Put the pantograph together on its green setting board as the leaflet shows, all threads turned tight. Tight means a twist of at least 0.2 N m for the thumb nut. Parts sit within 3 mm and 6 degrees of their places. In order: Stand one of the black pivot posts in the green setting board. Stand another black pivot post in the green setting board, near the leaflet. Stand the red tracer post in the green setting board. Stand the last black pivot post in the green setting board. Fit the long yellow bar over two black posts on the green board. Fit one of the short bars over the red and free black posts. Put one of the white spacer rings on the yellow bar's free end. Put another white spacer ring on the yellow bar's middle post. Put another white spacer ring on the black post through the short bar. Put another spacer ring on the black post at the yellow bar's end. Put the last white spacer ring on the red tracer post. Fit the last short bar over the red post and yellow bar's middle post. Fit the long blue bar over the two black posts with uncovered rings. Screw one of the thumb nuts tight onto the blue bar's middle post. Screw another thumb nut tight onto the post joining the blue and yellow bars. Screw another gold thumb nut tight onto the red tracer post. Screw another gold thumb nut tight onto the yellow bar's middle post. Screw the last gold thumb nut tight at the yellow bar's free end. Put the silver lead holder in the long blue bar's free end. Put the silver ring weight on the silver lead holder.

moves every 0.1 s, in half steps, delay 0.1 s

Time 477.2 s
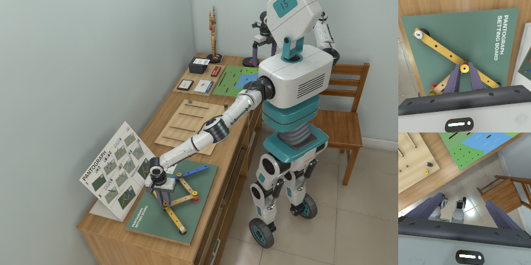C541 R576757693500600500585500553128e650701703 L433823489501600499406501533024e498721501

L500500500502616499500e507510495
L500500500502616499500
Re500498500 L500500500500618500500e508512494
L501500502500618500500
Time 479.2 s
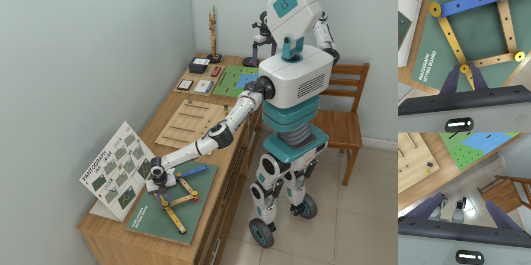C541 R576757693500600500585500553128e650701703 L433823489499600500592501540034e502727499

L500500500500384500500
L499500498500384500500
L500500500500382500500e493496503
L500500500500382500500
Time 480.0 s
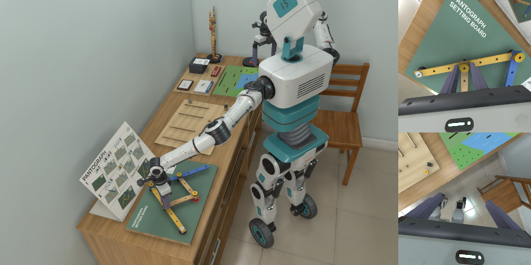C541 R576757693500600500585500553128e650701703 L433823490500600500441500581034e500723500

L500500500500382500500e495492504
L500500500500382500500
L499500503500384500500
L500500500500384500500e493490505
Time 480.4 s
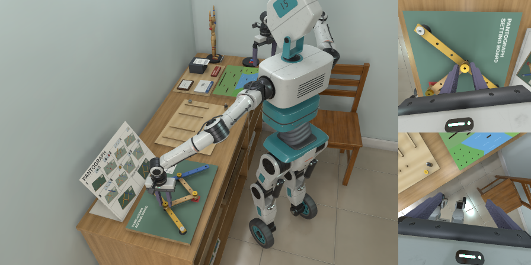C541 R577757693500600500585500553128e650701703 L433823490501600500400501493034e498720502

L500500500500384500500
L500500500500382500500
L500500500500382500500e492490506
L500500500500388500486
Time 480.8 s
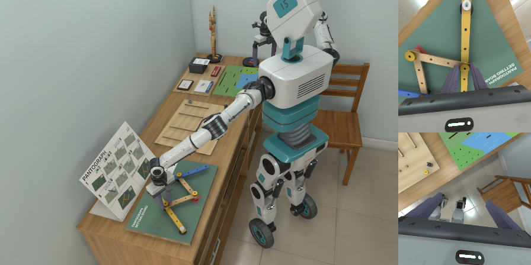C541 R577757693500600500585500553128e650701703 L433823489500600500435500424034e497718503

L501500502502408499500
L501500502500434500500e496496502
L500498500500466500500
L499500498500490500500
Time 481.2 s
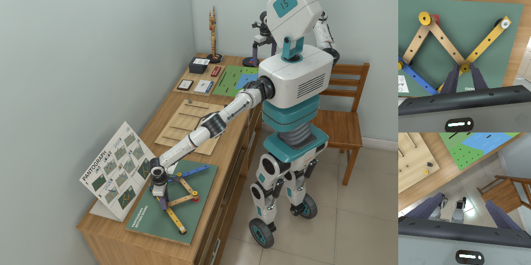C541 R576757693500600500585500553128e650701703 L433823490500600500491500400026e496716504

L500500500
hold
L500500500500500500492
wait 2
L500500500500550500500
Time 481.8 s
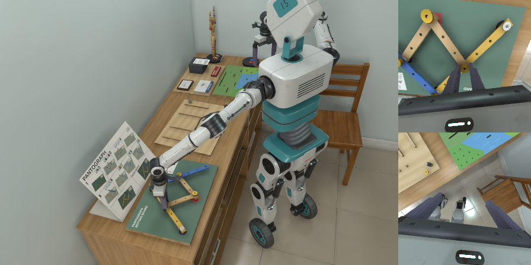C541 R577757693500600500585500553128e650701703 L433823490500600501493501400025e496716504

L500500500500600500500
L500500500500616500500e506514493
L500500500500616500500
L500500500500616500500e511516491
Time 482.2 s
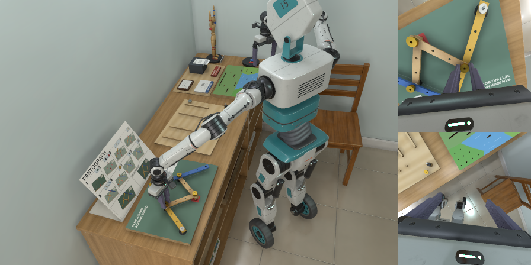C541 R577757693500600500585500553128e650701703 L433823489501600500438501422025e496718503

L500500500500618500500
L500500500500618500500
L500500500500616500500
L500500500502616499500e510512492
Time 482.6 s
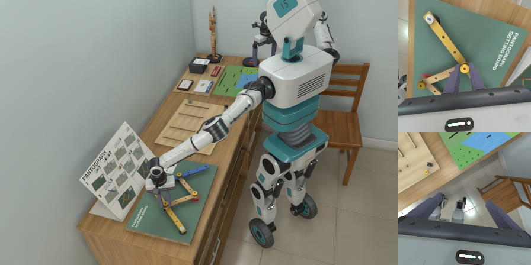C541 R576757693500600500585500553128e650701703 L433823489501600499400501500025e498721502

L500500500502618499500
L500500500500618500500
L500500500501616502500e510510494
L500500500502616499500
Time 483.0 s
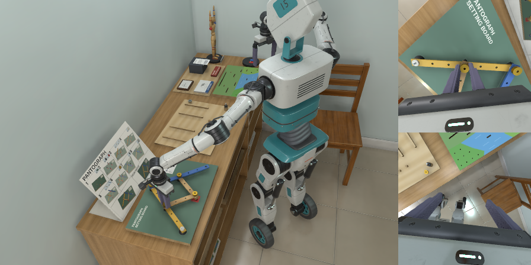C541 R576757693500600500585500553128e650701703 L433823489501600499447501585025e500723500

L500500500502618499500
L500500500500618500500e513510495
L500500500501616502500
L500500500502616499500
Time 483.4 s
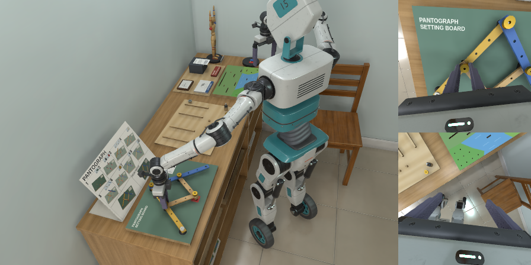C541 R576757693500600500585500553128e650701703 L433823489500600499523501597025e501725500

L500500500500616500500e503510497
L500500500500618500500
L500500500500618500500
L500500500500616500500e504510498
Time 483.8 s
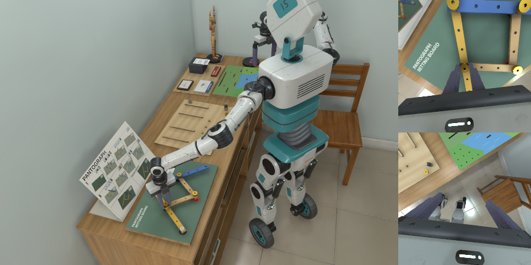C541 R577757693500600500585500553128e650702703 L433823489499600500594501533025e502727499

L500500500500612500510
L500500500500592500508
L500500500500558500500
L500500500500486500500e502502499
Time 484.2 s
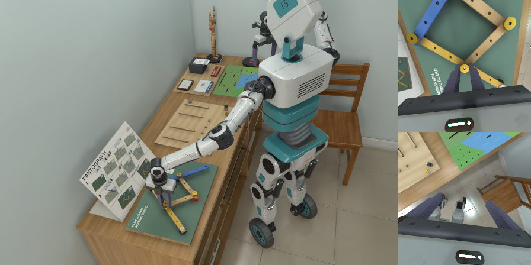C541 R577757693500600500585500553128e650701703 L433823489499600500593501464025e503728499

L500500500500418500500
L500500500500388500500
L500500500500382500500e498496501
L500500500500382500500
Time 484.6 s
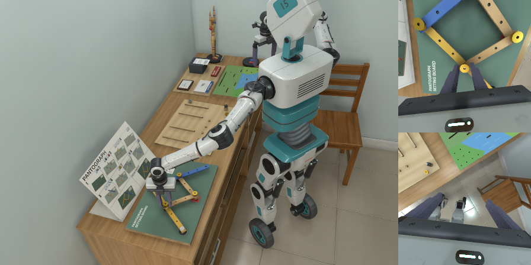C541 R577757693500600500585500553128e650701703 L433823489499600500600501507033e502727499

L500500500500384500500
L500500500500384500500e493492503
L500500500500382500500
L500500500500382500500e497492503
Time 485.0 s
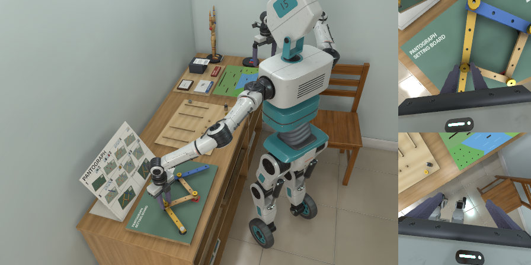C541 R577757693500600500585500553128e650701703 L433823489500600499557501582033e501726499

L500500500500384500500
L501500502500384500500
L500500500500384500500e497492503
L500500500500384500500
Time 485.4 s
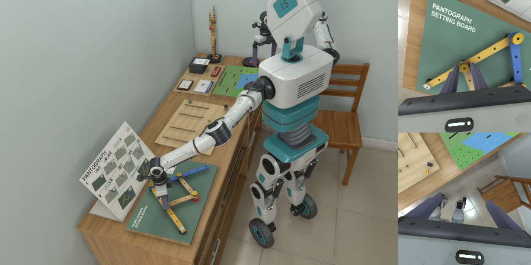C541 R576757693500600500585500553128e650701703 L433823489500600499471501596033e500723500

L502500499500382500500e494496502
L502500499500382500500
L500500500500384500500
L498500501499384498500e492492508
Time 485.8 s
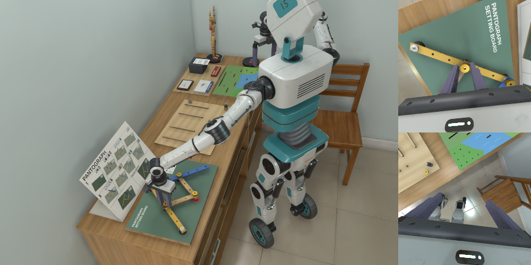C541 R576757693500600500585500553128e650701703 L433823489500600500407500536033e499722501

L500500500499384498500
L500500500500384500500
L500500500500382500500e493490505
L501500502500382500500
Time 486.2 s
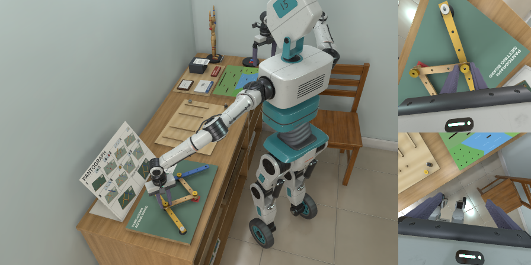C541 R576757693500600500585500553128e650702703 L433823489501600500413501450033e497719502

L500500500500388500487
L500500500500408500500e497492503
L500500500500434500500
L500500500500466500500
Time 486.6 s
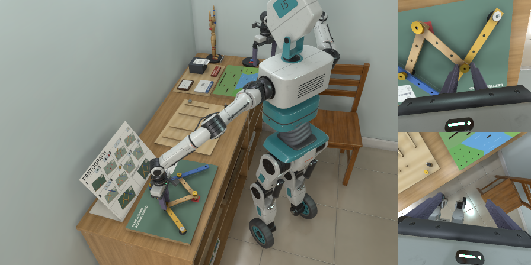C541 R576757693500600500585500553128e650701703 L433823489500600501483501401033e496717504

L498500501500490500500
hold
hold
hold
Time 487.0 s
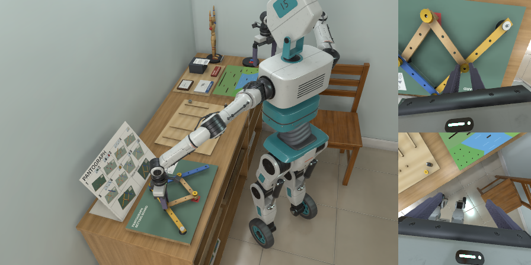C541 R577757693500600500585500553128e650701703 L433823489500600501493501400025e496717504

hold
L503500501500550500492
L503500501500600500500
L503500501500616500500e507516491
L502500499499616498500
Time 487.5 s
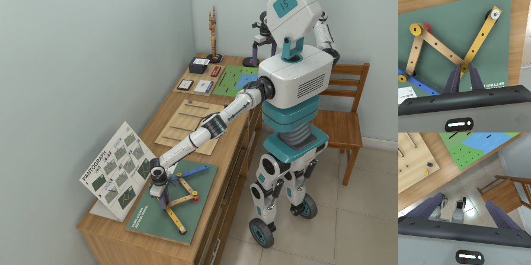C541 R576757693500600500585500553128e650701703 L433823489500600501456500410025e496717503

L502500499499616498500
L502500499500616500500e510514492
L502500499500616500500
L502500499500618500500
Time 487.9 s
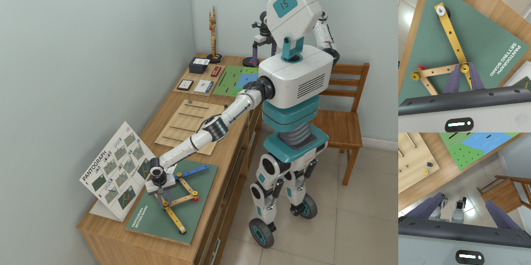C541 R576757693500600500585500553128e650701703 L433823489501600500403501477025e498720502

L500500500500618500500e508510494
L500500500500616500500
L500500500500616500500
Re501500502 L500500500502618499500e507512495
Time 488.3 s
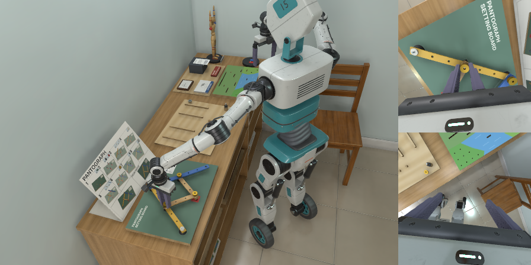C541 R577757693500600500585500553128e650702703 L433823489500600499422501562025e499722501

L500500500500618500500
L501500502500616500500
L501500502500616500500e505510496
L501500502500618500500
